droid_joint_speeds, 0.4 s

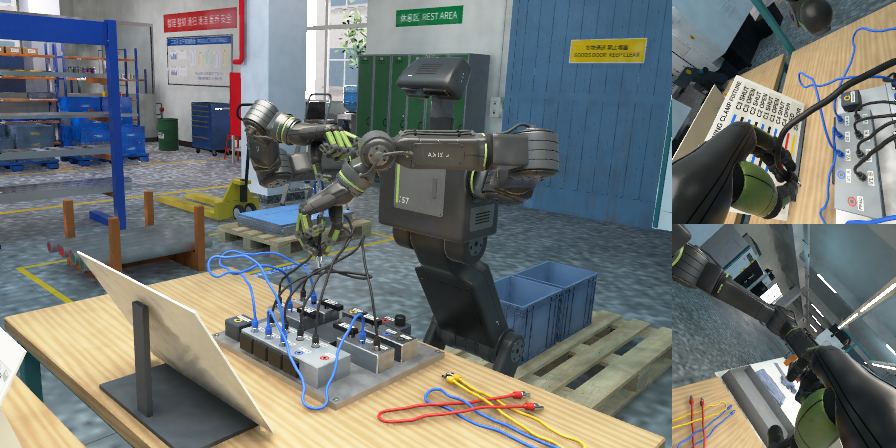R joints 87 15 -56 70 134 -74 -63, 458 88 432, -8 60 -79, -43 69 58, 36, tips 14 12 113, 15 82 114, 6 44 73, -10 41 63, -21 39 59. L joints 114 39 -108 85 115 -53 -15, 565 131 296, 3 2 -100, -58 81 0, 6, tips 15 -36 123, 24 -59 125, 6 -54 124, -10 -41 57, -22 -41 52. Torso joints 453. Base. Camera 1345 978 612, -68 -70 -23, -72 69 3

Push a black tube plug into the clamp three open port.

[0.08, -0.03, 0.03, -0.06, 0.01, -0.05, 0.05, 0.53, 0.004, -0.016, 0.025, 0.000, 0.009, 0.025, 0.000, 0.000, 0.000, 0.000, 0.000, 0.006, 0.000, 0.000, 0.000, 0.00, 0.00, 0.00, 0.00, 0.00, 0.00, 0.00, 1.00, 0.000, 0.000, 0.000, 0.000, 0.000, 0.000, 0.000, 0.000, 0.000, -0.001, -0.003, -0.001, -0.002, -0.005, -0.002, 0.000, 0.000, 0.000, 0.000]
